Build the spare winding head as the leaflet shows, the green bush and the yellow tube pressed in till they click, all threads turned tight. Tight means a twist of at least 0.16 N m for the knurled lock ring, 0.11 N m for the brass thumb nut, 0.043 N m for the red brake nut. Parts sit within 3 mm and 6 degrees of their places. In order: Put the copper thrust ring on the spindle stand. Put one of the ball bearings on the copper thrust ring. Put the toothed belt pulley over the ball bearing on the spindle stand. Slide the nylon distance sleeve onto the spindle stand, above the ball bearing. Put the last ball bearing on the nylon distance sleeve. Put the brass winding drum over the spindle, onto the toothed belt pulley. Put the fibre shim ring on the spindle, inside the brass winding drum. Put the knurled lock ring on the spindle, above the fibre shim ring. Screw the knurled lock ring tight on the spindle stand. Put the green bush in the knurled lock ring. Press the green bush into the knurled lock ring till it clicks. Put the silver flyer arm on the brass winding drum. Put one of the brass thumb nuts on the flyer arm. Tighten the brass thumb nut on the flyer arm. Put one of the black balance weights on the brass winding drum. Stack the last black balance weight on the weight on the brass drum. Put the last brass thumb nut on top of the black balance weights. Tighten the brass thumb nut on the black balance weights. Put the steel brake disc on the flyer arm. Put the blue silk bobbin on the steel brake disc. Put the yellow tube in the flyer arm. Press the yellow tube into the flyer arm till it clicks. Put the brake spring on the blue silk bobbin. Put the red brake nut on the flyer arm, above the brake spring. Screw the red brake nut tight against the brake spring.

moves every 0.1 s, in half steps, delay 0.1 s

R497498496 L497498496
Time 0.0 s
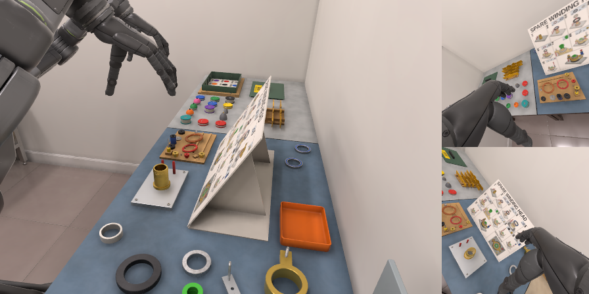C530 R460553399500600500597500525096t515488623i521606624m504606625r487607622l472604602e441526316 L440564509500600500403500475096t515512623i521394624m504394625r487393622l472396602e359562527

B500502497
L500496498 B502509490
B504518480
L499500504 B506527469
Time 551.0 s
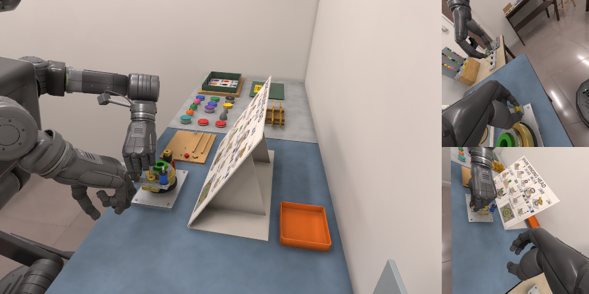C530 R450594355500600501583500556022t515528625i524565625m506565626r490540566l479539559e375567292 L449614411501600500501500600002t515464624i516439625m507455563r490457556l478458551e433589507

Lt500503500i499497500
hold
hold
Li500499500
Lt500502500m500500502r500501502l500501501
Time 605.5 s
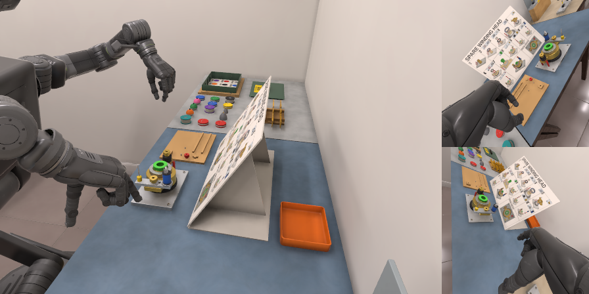C530 R450593356500600500583500556072t515488623i515605624m506544574r490540566l479539559e374567292 L451594496500600501419500558007t515469624i515437625m507457574r490460566l479461559e382578561

R505480526t500512502i500488502
R509480549500494500500t500516501i500483501 L500498500
R514486566500492500500t499513500i500487500
R518492588500490500500t499510500i500489500
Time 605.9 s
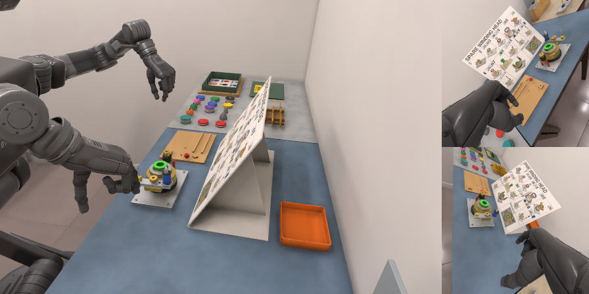C530 R452591362499600500581500559050t515502625i515590625m506544574r490540566l479539559e379565293 L451594496500600501419500558007t515469624i515437625m507457574r490460566l479461559e383578561

R521496602500488500500t500511500i500488500
R522500610500488500500t500514500i500487500e584468549 L498498500
R524502609500488498500i500488500e581468554
R522504608502488498500t500509500i500493500e578472561 Le494494503
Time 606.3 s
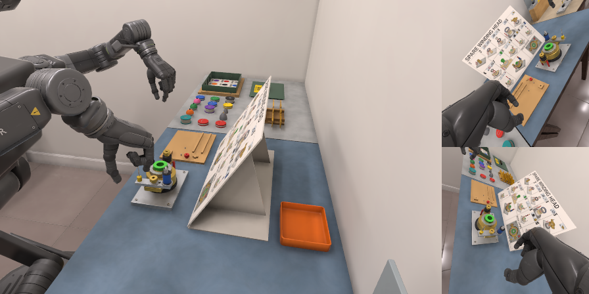C530 R457590383499600500576501565028t515516625i515575625m506544574r490540566l479539559e395559301 L451594496500600501419500558007t515469624i515437625m507457574r490460566l479461559e383578561

R520506608502486500500t500508500i500495500e577478565
R522508606502486500500t501500500e572482572
R522510606500488498500t501508498i501487498m500500498r500500498l500500499
R522514606500488498500t500503500i500498500m499500500r500499500l500499500
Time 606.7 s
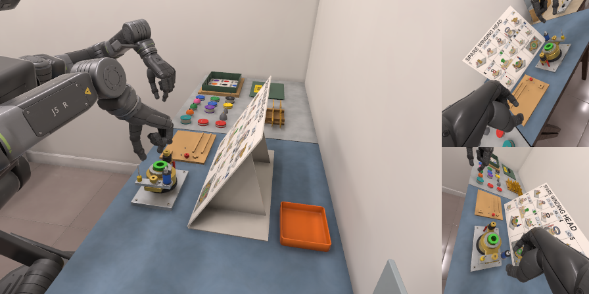C530 R462592406499600500569501572018t515523624i515569625m506543574r490540566l479539559e412554315 L451594496500600501419500558007t515469624i515437625m507457574r490460566l479461559e382577561

R522514606502488500500t500510498i501493498m500500499r500500499l500500499
R522514606502488500500t499499501i499505501m500500501r500500501l500500501e555498587
R522514606502488500500t500498501i499504501e550500592
R521516604502488498500t500496501e543506592
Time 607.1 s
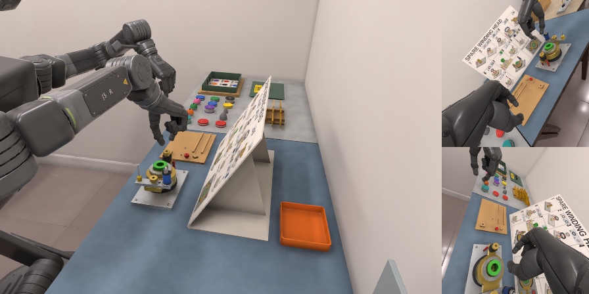C530 R467596428499600500563501578010t515529624i516565625m506543574r490540566l479539559e425553332 L451594496500600501419500558007t515469624i515437625m507457574r490460566l479461559e382577561

R521518602502488498500e538510595
R521528600500488498500e532516594
R519540594500488500500e527526593
R517560578502490500500e523540579
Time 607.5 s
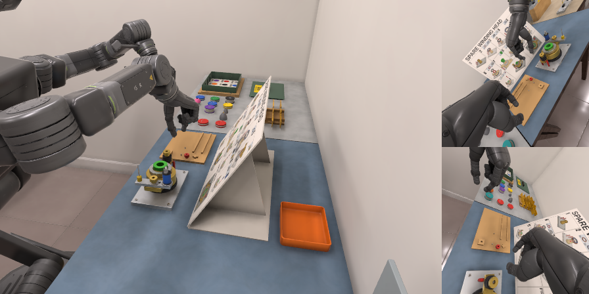C530 R472601449499600500556501583014t515526624i515567625m506544574r490540566l479539560e433555352 L451594496500600501419500558007t515469624i515437625m507457574r490460566l479461559e382577561

R513574557502494498500e517546558
R509576535502496498500e511544539
R503566518e506534521
R501546508
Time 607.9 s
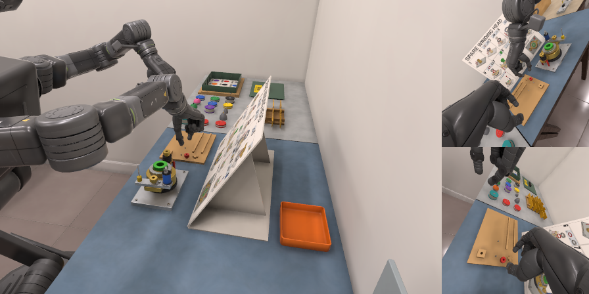C530 R475616461499600500552501586014t515526624i515567625m506544574r490540566l479539560e437563365 L451594496500600501419500558007t515469624i515437625m507457574r490460566l479461559e382577561

R498532502
R498516500
R498504498500498500500
hold
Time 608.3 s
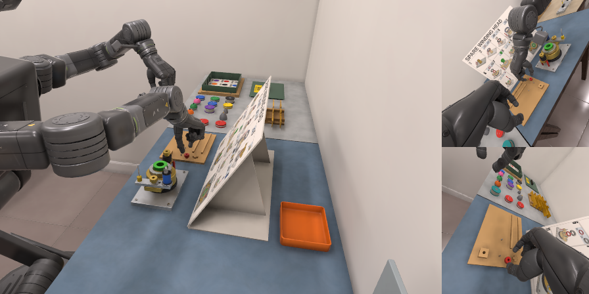C530 R475622462499600500552500586014t515526624i515567625m506544574r490540566l479539560e438567366 L451594496500600501419500558007t515469624i515437625m507457574r490460566l479461559e382577561

hold
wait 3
R497496496
hold
R499496496
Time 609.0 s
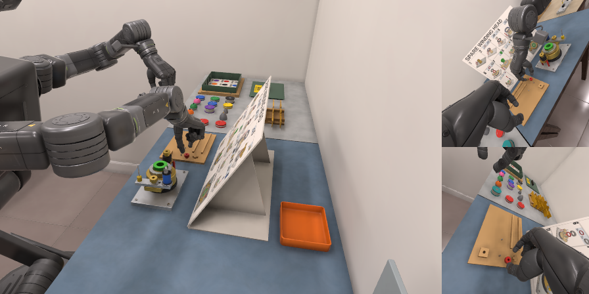C530 R475622462499600500551500586014t515526624i515567625m506544574r490540566l479539560e438567366 L451594496500600501419500558007t515469624i515437625m507457574r490460566l479461559e382577561

R499498496
hold
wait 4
R498508498
R498518498
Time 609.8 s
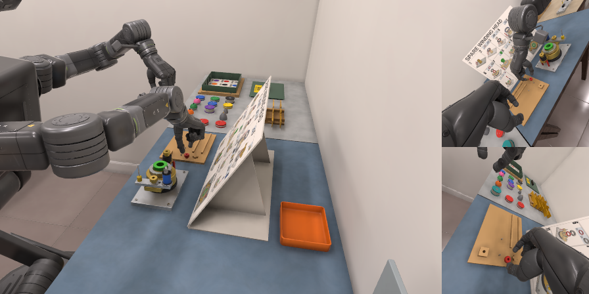C530 R475622461499600500551500586014t515526624i515567625m506544574r490540566l479539560e438567366 L451594496500600501419500558007t515469624i515437625m507457574r490460566l479461559e382577561

R498524498
R500522500
R498518498
R498512498
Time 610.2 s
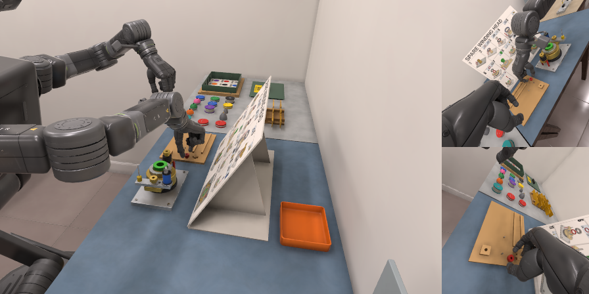C530 R476626461499600500551500586014t515526624i515567625m506544574r490540566l479539560e438570366 L451594496500600501419500558007t515469624i515437625m507457574r490460566l479461559e382577561

hold
R500500498
hold
R498498498t500505500i500495500
hold
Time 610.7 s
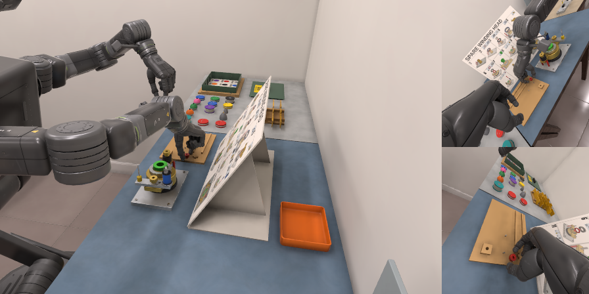C530 R476628461499600500551500586014t515526624i515567625m506544574r490540566l479539560e438571366 L451594496500600501419500558007t515469624i515437625m507457574r490460566l479461559e382577561

Rt500505500i501494500
Rt500505500i501494500
Rt500504500i501494500
Rt500501500i500497500
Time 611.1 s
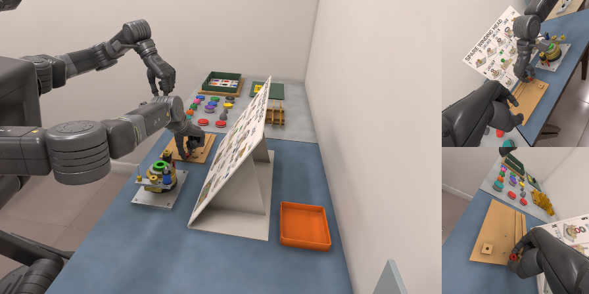C530 R475628461499600500551500586005t515532625i516561626m506543574r490540566l479539560e438571366 L451594496500600501419500558007t515469624i515437625m507457574r490460566l479461559e382577561

Rt500504498i500495498m500500499r500500499l500500499
Rt501509497i501491496m500500497r500500497l500500497
Rt501511496i502490496l501500497
Rt501511497m500500497r500500497
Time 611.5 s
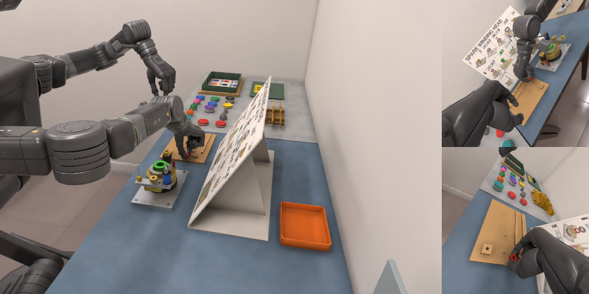C530 R475628461499600500551500586003t515533624i516558625m506544573r490540565l478539558e438571366 L451594496500600501419500558007t515469624i515437625m507457574r490460566l479461559e382577561

Rm500500497r500500497l501501498
Rm500500497r500500497l501501498
Rm500500497r500500497l500500498
Rm500500497r500500497l500500498
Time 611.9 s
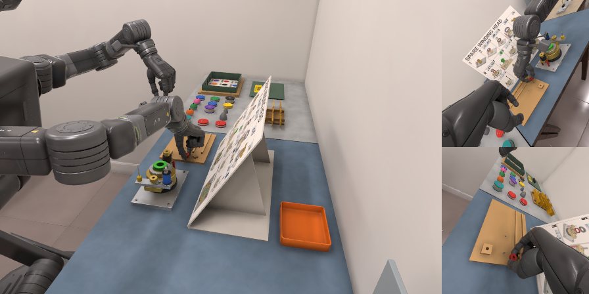C530 R475628461499600500551500586003t515533624i516558625m506544569r490540561l479540555e438571366 L451594496500600501419500558007t515469624i515437625m507457574r490460566l479461559e382577561

R498492498
R498488498m500500497r500501498l500501498
R498480498
R497474496
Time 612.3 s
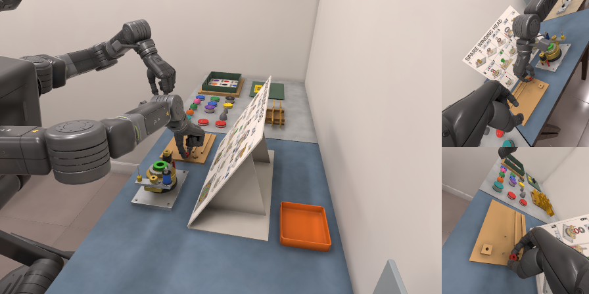C530 R475627461499600500551500586003t515533624i516558625m506544566r490540558l479540553e438570366 L451594496500600501419500558007t515469624i515437625m507457574r490460566l479461559e382577561

R498466490500498500500i501491497m500501498r499501498l500501499
R497464482500494500500
R495462471500486500500
R493460461500482500500r500502499e495486464
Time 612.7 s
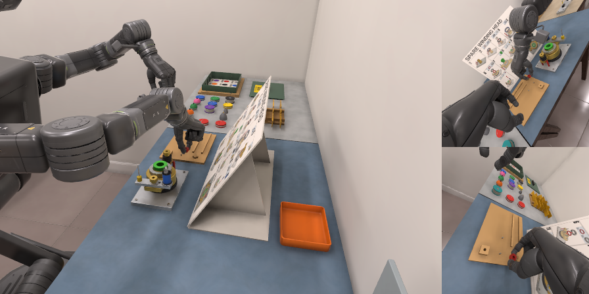C530 R475622460499600500549500587003t515533624i516558625m506545563r490541556l478542551e438568364 L451594496500600501419500558007t515469624i515437625m507457574r490460566l479461559e382577561

R493456450500478500500e494490458
R491456443500474500500e491494453
R490456437502472500500e491500451
R490456433500468500500e489500451
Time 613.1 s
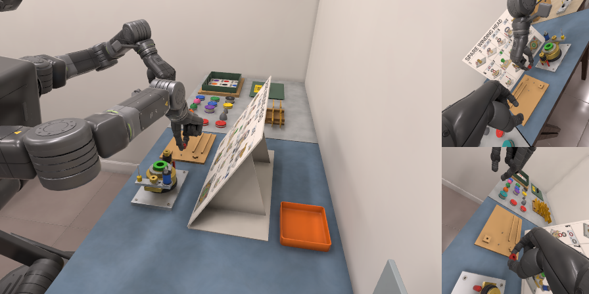C530 R474613451500600500535500593003t515533624i516558625m506545563r490543556l478542551e436566356 L451594496500600501419500558007t515469624i515437625m507457574r490460566l479461559e382577561

R490456425500466502500e489506453
R490456423500464502500e488506456
R489460421500464500500e486504458
R488466423498464500500e488502466
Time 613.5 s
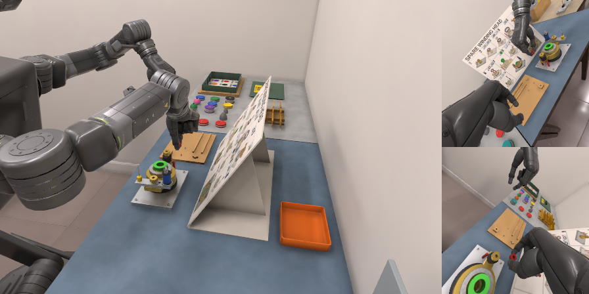C530 R472605436500600501513500599003t515533624i516558625m506545563r490543556l478542551e433567345 L451594496500600501419500558007t515469624i515437625m507457574r490460566l479461559e382577561

R488470427498466500500e488502470
R490476435500470500500e492502477
R491480441500472500500e490502477
R492484447500476502500e493502483
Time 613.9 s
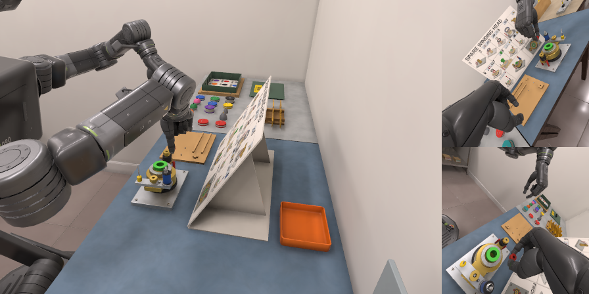C530 R470599421500600500489500599003t515533624i516558625m506545563r490543556l478542551e430567338 L451594496500600501419500558007t515469624i515437625m507457574r490460566l479461559e382577561

R493490452498478502500
R494492458498482500500
R493498465500484500500
R495504471500488500500
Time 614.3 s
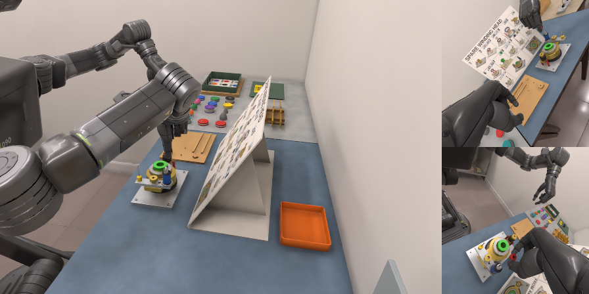C530 R469596412499600500473500596003t515533624i516558625m506545563r490543556l478542551e429568334 L451594496500600501419500558007t515469624i515437625m507457574r490460566l479461559e382577561

R496508478500492500500
R498510488500494500500
R497508494
hold
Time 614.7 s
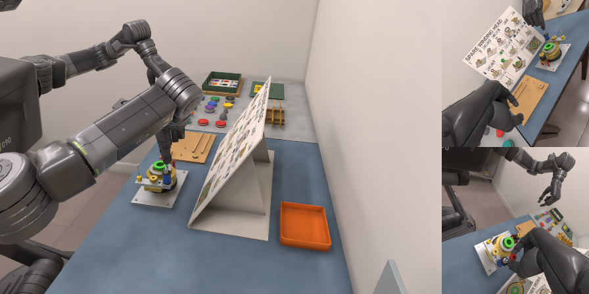C530 R468598407499600500466500594003t515533624i516558625m506545563r490543556l478542551e428569332 L451594496500600501419500558007t515469624i515437625m507457574r490460566l479461559e382577561

hold
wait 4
R498500498
R497504496
R499506496
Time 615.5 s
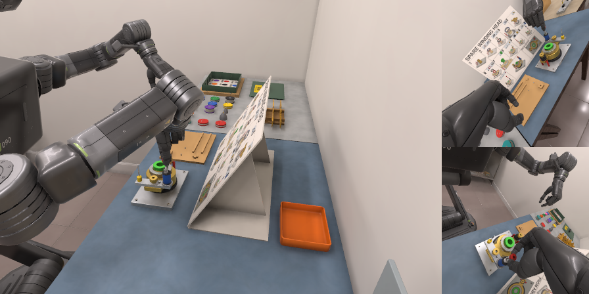C530 R468599407499600500466500594003t515533624i516558625m506545563r490543556l478542551e428570332 L451594496500600501419500558007t515469624i515437625m507457574r490460566l479461559e382577561

R499508496
R498508498
R498508498
R498506498
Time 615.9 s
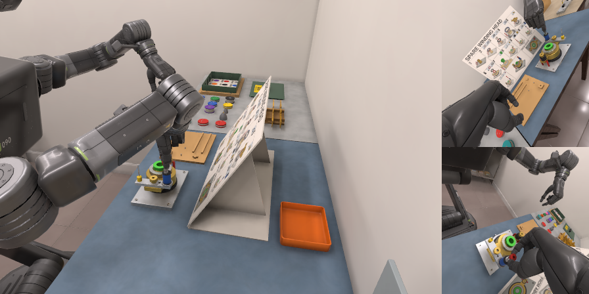C530 R468601407499600500466500594003t515533624i516558625m506545563r490543556l478542551e428571332 L451594496500600501419500558007t515469624i515437625m507457574r490460566l479461559e382577561

R497508496
hold
R498502498
R498498498
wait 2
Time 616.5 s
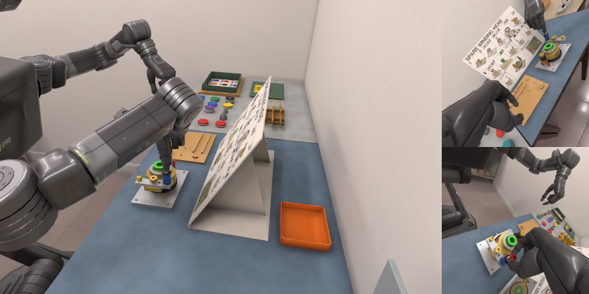C530 R468602407499600500466500594003t515533624i516558625m506545563r490543556l478542551e428572332 L451594496500600501419500558007t515469624i515437625m507457574r490460566l479461559e382577561

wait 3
R498498498500520500500
R498498498500540500500
R498498498500560500500
R498498498500572500500
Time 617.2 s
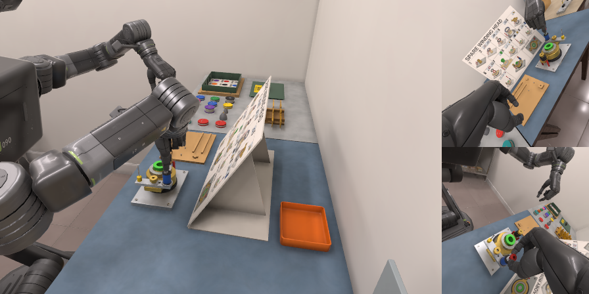C530 R468602407499600500479500598003t515533624i516558625m506545563r490543556l478542551e426571329 L451594496500600501419500558007t515469624i515437625m507457574r490460566l479461559e382577561

R498498498500578500500e467478455
R498500498500580500500
R496498499500580500500
R496498499500582500500
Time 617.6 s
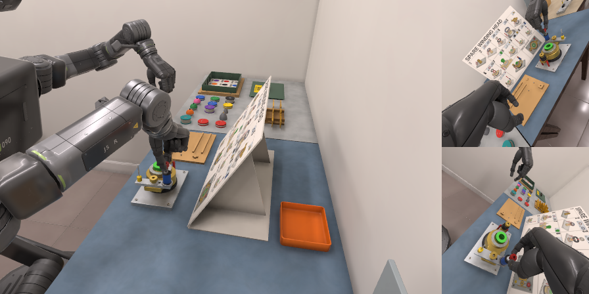C530 R468602407499600500531501595003t514533624i516558625m506545563r490543556l478542551e420568321 L451594496500600501419500558007t515469624i515437625m507457574r490460566l479461559e382577561

R498498498502582500500t503511497i501490497
R498498498500580498500
R496498499500580500500e508464519
R496500501500580500500
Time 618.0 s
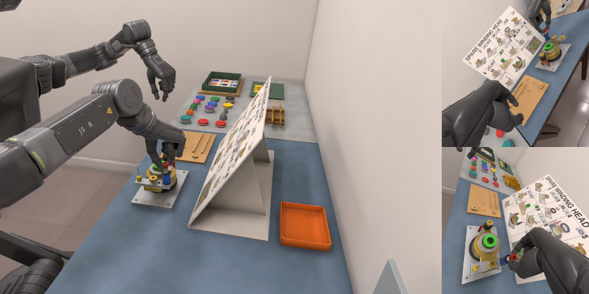C530 R468602407500600500578500563003t515534624i516559626m506545563r490543556l478542551e418562319 L451594496500600501419500558007t515469624i515437625m507457574r490460566l479461559e382577561

R498500500500582500500
R498498500498580500500
R498498500498582500500e532468563
R498498498498582500500
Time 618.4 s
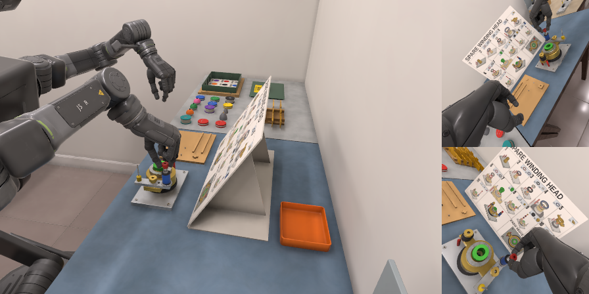C530 R468602407500600501599500512003t515534624i516559626m506545563r490543556l478542551e422556326 L451594496500600501419500558007t515469624i515437625m507457574r490460566l479461559e382577561

R496498499498582500500
R496500501498580502500e528478572
R496500501498580502500e517454578 Le500498500
R496498501498582502500e503432583
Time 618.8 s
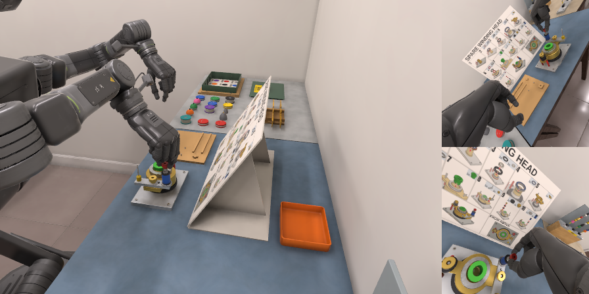C530 R468602407501600501590500456003t515534624i516559626m506545563r490543556l478542551e428551340 L451594496500600501419500558007t515469624i515437625m507457574r490460566l479461559e382577561

R494498499498582502500e492420589
R494498499498582500500e488430590
R496498499500580500500e496462578
R496500501500578502500e506494564
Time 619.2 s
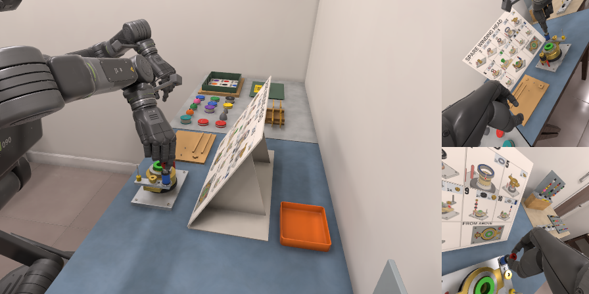C530 R468602407501600500552500414003t515535624i516560626m506545563r490543556l478542551e427536356 L451593496501600501419500558007t515469624i515437625m507457574r490460566l479461559e382577561

R496498501500568502500e502494557
R496498501500554502500t501506498i501491497e500494543
R496498501500532502500t500502499i500497499
Rt500499500i500501500
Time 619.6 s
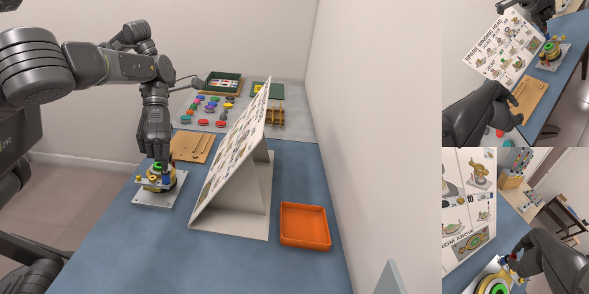C530 R468602407501600500506500400003t516535624i516560626m506545563r490543556l478542551e427534367 L451594496500600501419500558007t515469624i515437625m507457574r490460566l479461559e382577561

R496498501500502502500t500499500i500501500
R496498501500502500500t500498500i500501500
Rt500497500i500502500
hold
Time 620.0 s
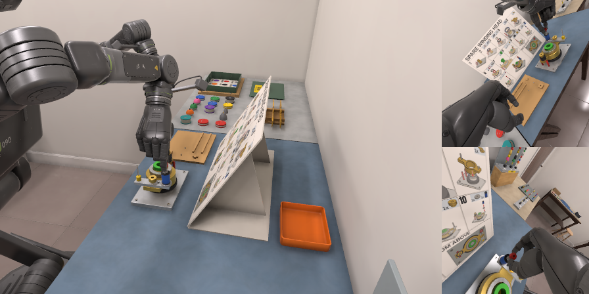C530 R467602407501600500500500400006t515533624i515563626m506545563r490543556l478542551e428535368 L451594496500600501419500558007t515469624i515437625m507457574r490460566l479461559e382577561

Rt500499500i499502499
Ri499501499
hold
R497498496500486500500t500499500m500499504r500498504l500499501
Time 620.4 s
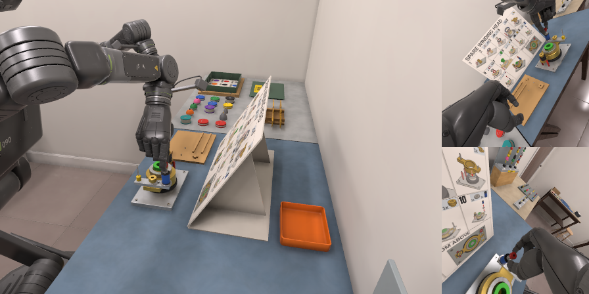C530 R467602407501600500500500400009t515531624i515565625m506545563r490543556l478542551e428535368 L451594496500600501419500558007t515469624i515437625m507457574r490460566l479461559e382577561

R497498496500460500500l501497503
R497498496500430500500i500499500m500499508r500498507l501498505e485480464
R499496496500406500500l500499503
R499496496500392500500m500501504r500500504l500500502
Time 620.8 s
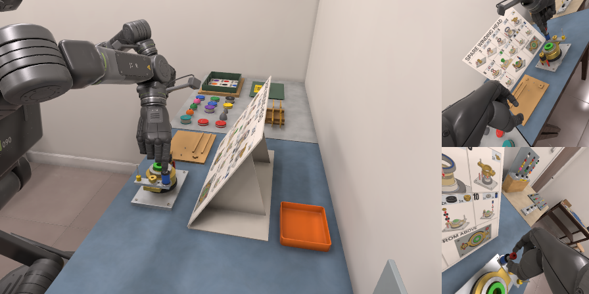C530 R467602407500600500526500403009t515530624i515565625m507543568r490541561l479539554e426533364 L451594496500600501419500558007t515469624i515437625m507457574r490460566l479461559e382577561

R500496498502388500500m500500502r500500502l500500502e477496411
R498498498502386500500m500500502r500500502
R498498498500386500500l501500502e471516398
R498500498500386500500m500500502r500500501
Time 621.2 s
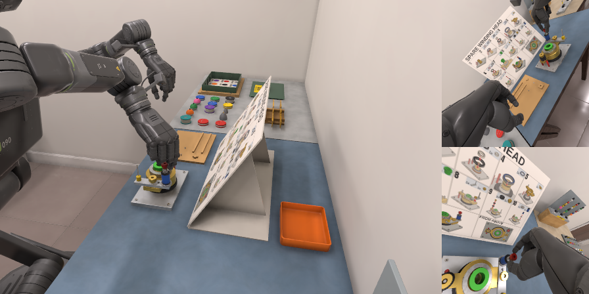C530 R468602407500600501587500450009t515530624i515564625m507543572r490540565l478539557e421532346 L451594496500600501419500558007t515469624i515437625m507457574r490460566l479461559e382577561

R500498498500386500500l500500502e470542402
R500498498502392500500l500500501
R500496498502402500500
R500498498502410500500
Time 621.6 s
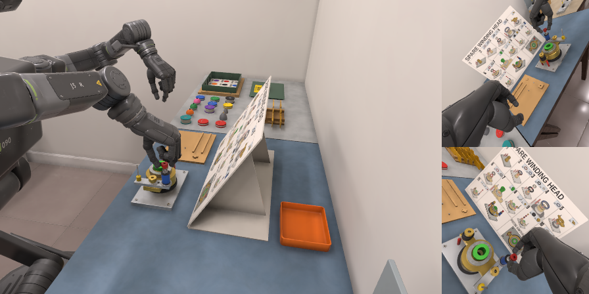C530 R467602407500600500596500528009t515530624i515564625m507543574r490540566l479539559e415539327 L451594496500600501419500558007t515469624i515437625m507457574r490460566l479461559e382577561

R500498498502414500500
R500500498500416500500
R500498498500414500500
R500498498500410500500
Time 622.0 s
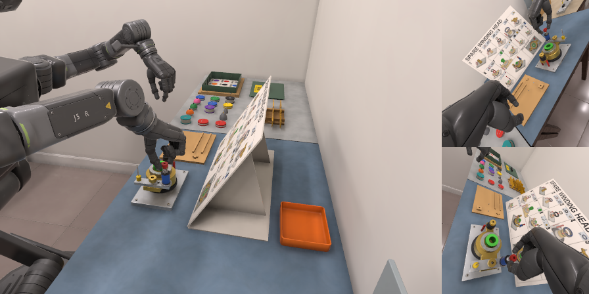C530 R467602407500600500562500578009t515530624i515564625m507543574r490540566l479539559e415550319 L451594496500600501419500558007t515469624i515437625m507457574r490460566l479461559e382577561

R498498498500406500500
R498500500500398500500e545544547
R498500500500390500500
R496498501502386500500e554520584
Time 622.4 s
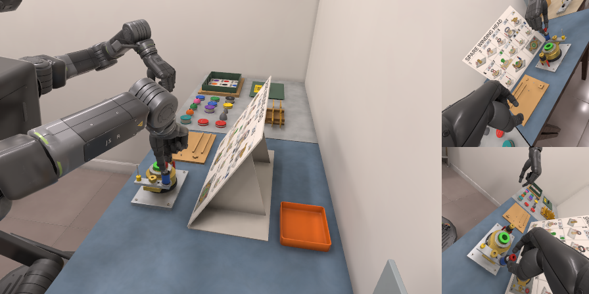C530 R468602407499600499501501600009t515530624i515564625m507543574r490540566l479539559e422560324 L451594496500600501419500558007t515469624i515437625m507457574r490460566l479461559e382577561

R496498499500386500500
R496498499500386498500
R496498499500386498500i500499500e540500608
R498498498498400500500t500502500i501498500
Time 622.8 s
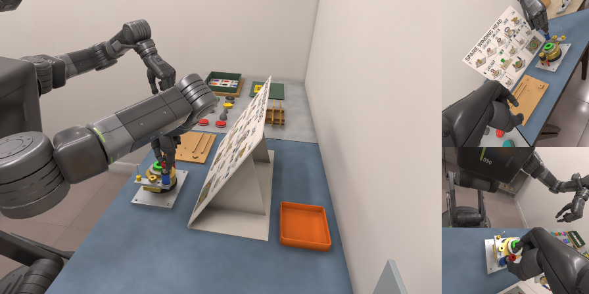C530 R467602407500600500428500570009t515530624i515564625m507543574r490540566l479539559e432564342 L451594496500600501419500558007t515469624i515437625m507457574r490460566l479461559e382577561

R498498498498418498500t500506499i501493499m500500498r500500498l500500499e514476577
R497500496498450498500t500510497i501490497m500500497r500500497l501500497
R497496496498480498500m500500497r500500497e500480520
Rt499499501i499504501m499500502r500500502l500500502
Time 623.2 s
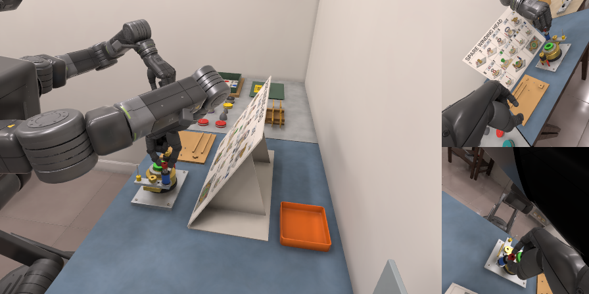C530 R467602407500600500402500519004t515532624i516559624m507543572r490540564l479539558e436561356 L451594496500600501419500558007t515469624i515437625m507457574r490460566l479461559e382577561

Rt500499501i500502501
Rt501504499i501497499m500500501r500500501l500500501
Rt500501500i500502500m500500501r500500501l500500501
hold
